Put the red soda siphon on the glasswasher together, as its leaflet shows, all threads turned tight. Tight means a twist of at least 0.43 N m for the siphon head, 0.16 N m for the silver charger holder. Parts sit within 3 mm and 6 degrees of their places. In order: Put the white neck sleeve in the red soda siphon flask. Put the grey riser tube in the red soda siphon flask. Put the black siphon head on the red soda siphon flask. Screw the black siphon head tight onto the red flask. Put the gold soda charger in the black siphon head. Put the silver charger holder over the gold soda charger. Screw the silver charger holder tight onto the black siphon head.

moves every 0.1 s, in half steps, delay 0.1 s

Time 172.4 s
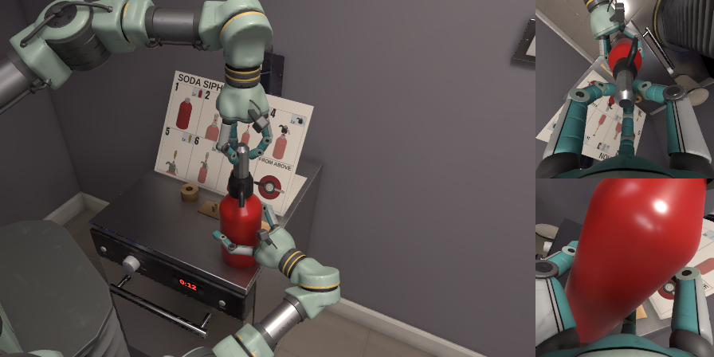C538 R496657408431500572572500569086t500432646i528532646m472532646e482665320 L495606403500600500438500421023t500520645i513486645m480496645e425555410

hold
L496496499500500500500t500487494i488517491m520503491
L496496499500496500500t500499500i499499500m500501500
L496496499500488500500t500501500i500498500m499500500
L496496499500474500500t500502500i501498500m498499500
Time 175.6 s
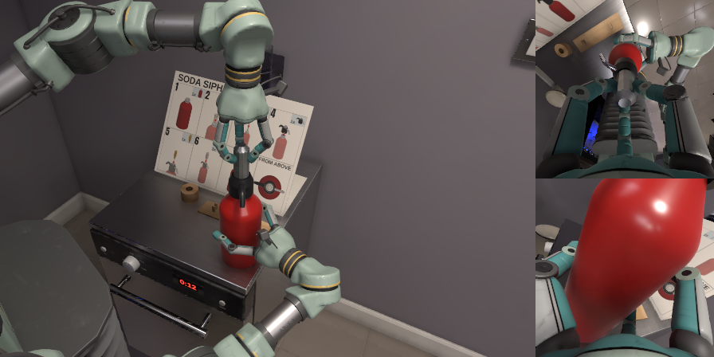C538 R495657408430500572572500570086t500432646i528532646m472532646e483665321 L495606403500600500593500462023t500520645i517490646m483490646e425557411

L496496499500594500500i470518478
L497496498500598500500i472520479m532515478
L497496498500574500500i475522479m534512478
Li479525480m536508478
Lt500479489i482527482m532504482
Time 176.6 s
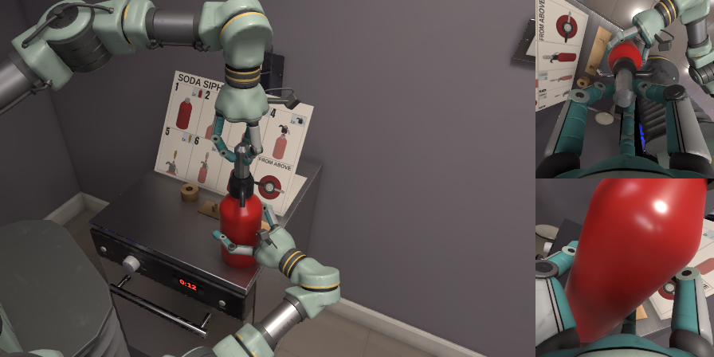C538 R495657408431500572572500569086t500432646i527532645m472532646e483665321 L495606403500600500555500416022t500520645i512484645m482498645e425556411

L496496499500536500500t499476487i480535477m535499481
L496496499500570500500
L497496500500596500500t499476487i481536476m535497481
L497498500500602500500t499476487i482538476m534495482
L497498500500576500500t499477487i480540475m528491485
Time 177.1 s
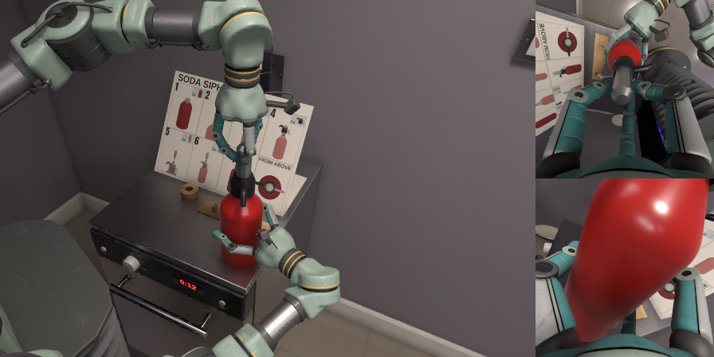C538 R496656408431500572572501569086t500432646i526533645m471532646e483665321 L495605403500600500520500402019t500520645i514483646m490497643e425555411

Lt499477487m512499494
Ri493478498m507478497 Lt500487493i472507483m505516494
Ri494480498m504478498 Lt500493498i475499488
Rm502477498 Li477497489m502515496
L498500496t500495499i474500486m503516495
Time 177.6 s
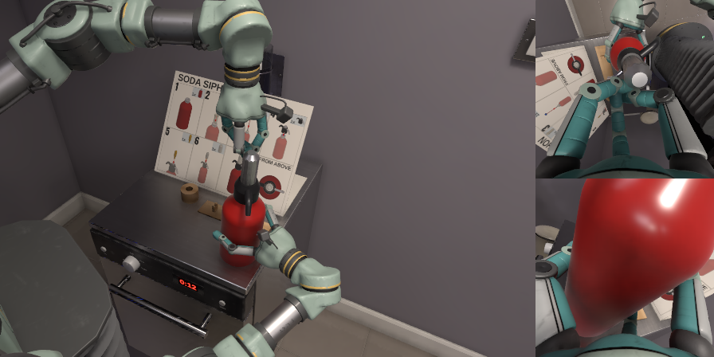C538 R495656408430499572572500570081t500431645i525530644m477532645e483665321 L495605404500600501494501400003t500498636i509510639m512493633e425555410

Lt500492498i471502483m506517493
Rm502475498 Lt500490497i469503481m507518492
L498502496500518500500t500489496i468504479m509519490
L498502496500552500500t500487494i466505478m510520488
Ri494480498m501474497 L498502496499582502500t500486492i465506476m511521486
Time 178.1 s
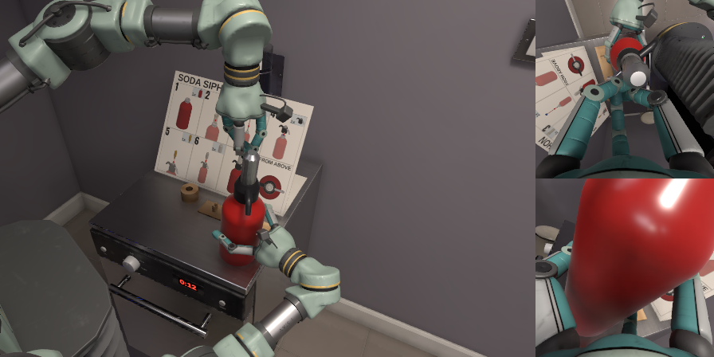C538 R495656408430499572572500570081t500431645i525530645m477532645e483665321 L495605404501600500489501401004t500497640i508509643m513493636e425555410

L496500495499600502500t500500502i484495496m493511503
Rm500473497 L496500495499588502500t500508506i495489502m483505509
L496500495500556500500i495489502
Rm499472497
hold
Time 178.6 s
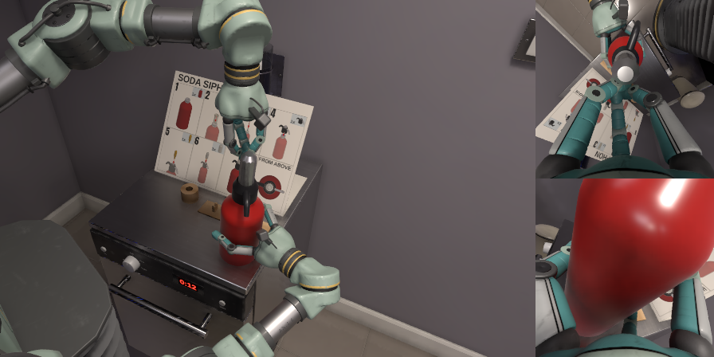C538 R495656408430499572572498569081t500431645i525529645m478531645e483665321 L495605404501600500439501421003t500498643i510508646m511492640e425554410

Rm498471497
R498498499500500500500 L498498499500500500500m486505506
Lt500507504
Rm498470497
Lm486504506
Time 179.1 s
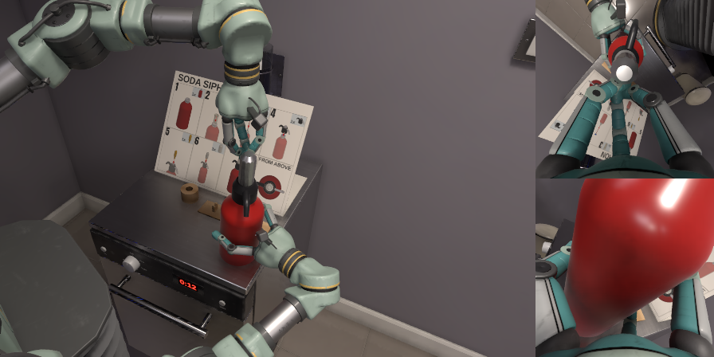C538 R495656408431498572572497569081t500430645i524529645m476531645e482665321 L495605404501600500437501422002t500498643i511508647m511492641e425554410

hold
Rt501532502i496481499 Lt500507503
hold
Rt501532502m498470497 Lt500508503i494491500m487503505
Lt500508504
hold
Rt501532502m498469496 Lt500508504
Lm487502506
hold
Lt500509504
Rt501532502i497482499m497468496
Li493491500m488501505
Lt500507503i491492499m490502504
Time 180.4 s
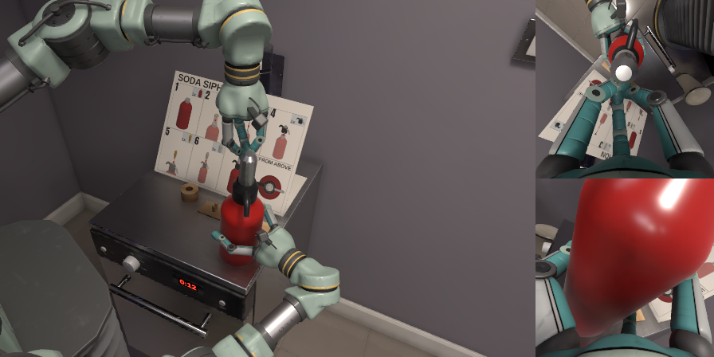C538 R495656408431498572572497569081t500430645i524529645m476530646e482665321 L495605404501600500437501422001t500500643i511508647m509492641e425554410

Lt500506503i489494498m493503503
Lt500507503i491496498m493500503
Lt500519505i501490500m484495505
Rt501532502i498482499m496467496 Lt500535506i516481502m468485507
Lt500543505i522477501m466484505
Lt500529500i525480500m470488501
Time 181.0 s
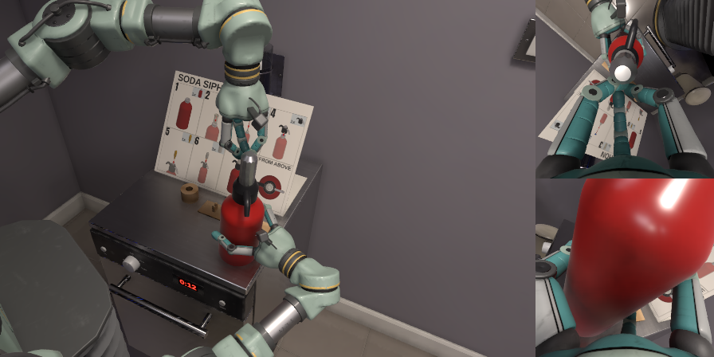C538 R495656408431498572572497569082t500430645i524529645m475530646e482665321 L495605404501600500437501422025t500525648i517496647m488484646e425554410

L496498499t500512498i518485498m482495499
Li508492499m490499500
Lt500499500i501497500m496501500
hold
Rt501532502i500480499 Lt500498500m499501500
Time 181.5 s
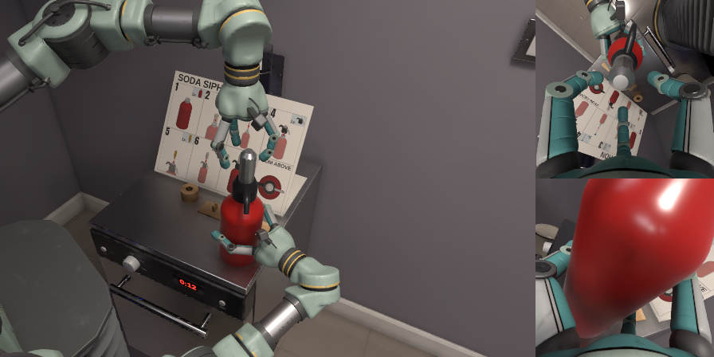C538 R495656408431499572572498569082t500430645i523530645m474530646e483665321 L495605404501600500437501422068t500543647i536479647m465477646e425554410

hold
Lm500501500
hold
Lm500501500
Rt501530503i498484499m499472497 Lt500499500m500501500
Rt500513503i498495500m501489500 Lm500501500
Rt500500499i501500500m500501500
Rt500499500i502500500m499501500
R498496499t500498500i504500500m497501500
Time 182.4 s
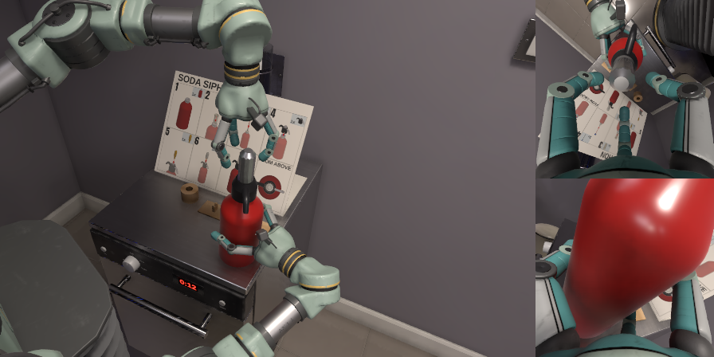C538 R495656408431499572572498569086t500427644i523532645m474531646e483665321 L495605404501600500437501422067t500542647i536479647m464479647e425554410

Rt500498500i504500500m496501500
Rt500497501i517502501m485504500
Rt500491501i533510500m472506501
Rt500495501i538507498m475503500
Rt500498501i525501498m484500500
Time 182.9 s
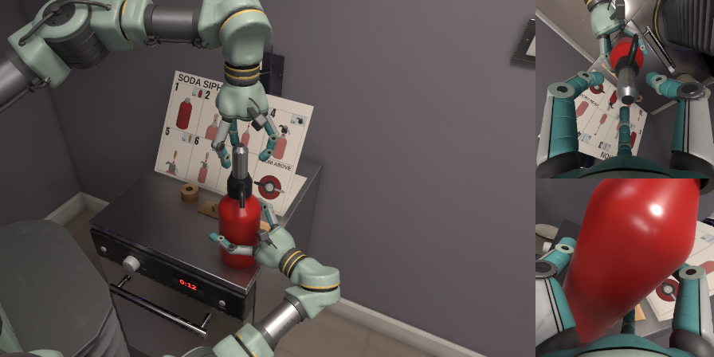C538 R495656408431499572572498569109t500420645i541535647m459535647e483665321 L495605404501600500437501422067t500542647i536479647m464479647e425554410

Rt500505501i506496500m493498499
Rt500507501i496495501
Rt500509501
Rt500508500i496498501
Rt500507500i497498501
